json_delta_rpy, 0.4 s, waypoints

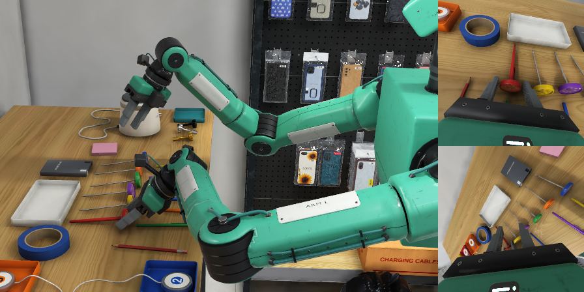R 758 -227 200, 52 12 -85, -52 -74 -42, 35. L 735 -52 23, 74 2 -68, 2 -100 -1, 54. Camera 415 1143 750, 7 -91 -40, -100 -9 2

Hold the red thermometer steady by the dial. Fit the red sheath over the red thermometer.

{"right": {"position": {"x": 0.0, "y": 0.1, "z": 0.1}, "rotation": {"roll": 0.2, "pitch": 0.2, "yaw": -0.3}}, "left": {"position": {"x": -10.9, "y": 0.4, "z": 24.7}, "rotation": {"roll": 0.0, "pitch": 0.0, "yaw": -0.5}}}
